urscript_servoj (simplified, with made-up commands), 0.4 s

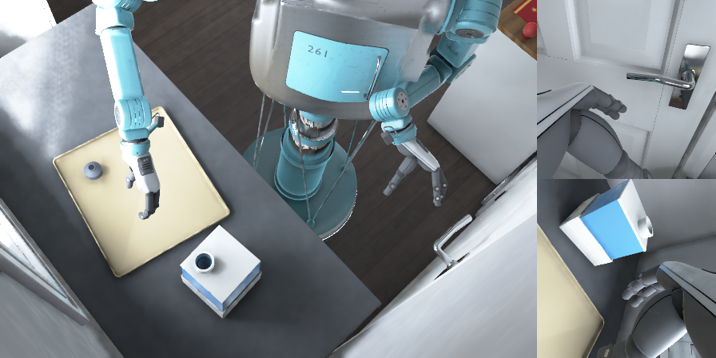R joints -4 64 -21 108 37 -32 -13, 422 -389 175, 30 -31 -90, 73 68 2, 69, tips 15 4 124, 22 88 125, 4 88 125. L joints -20 12 -34 139 122 97 -55, 308 242 259, 69 0 -72, 1 -100 0, 96, tips 15 12 123, 21 -106 124, 4 -106 125. Torso joints 422. Base. Camera 866 -72 1460, -40 -2 -92, -19 98 7
right: servoj([-0.0682, 1.1129, -0.3634, 1.8883, 0.6517, -0.5507, -0.2323])
right: rq_move(72)
right: set_thumb([0.015, 0.004, 0.124])
right: set_index([0.022, 0.088, 0.125])
right: set_middle([0.004, 0.088, 0.125])
left: servoj([-0.3550, 0.2180, -0.5924, 2.4227, 2.1264, 1.6902, -0.9593])
left: rq_move(0)
left: set_thumb([0.015, 0.012, 0.123])
left: set_index([0.021, -0.106, 0.124])
left: set_middle([0.004, -0.106, 0.125])
set_torso([0.422])
set_base([0.000, 0.000, 0.0000])

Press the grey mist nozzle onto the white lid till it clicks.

right: servoj([-0.3829, 1.0463, -0.1156, 1.7800, 0.4371, -0.4437, -0.0344])
right: rq_move(71)
right: set_middle([0.004, 0.089, 0.125])
left: servoj([-0.3547, 0.2174, -0.5928, 2.4223, 2.1254, 1.6907, -0.9595])
set_base([0.000, 0.000, 0.0004])
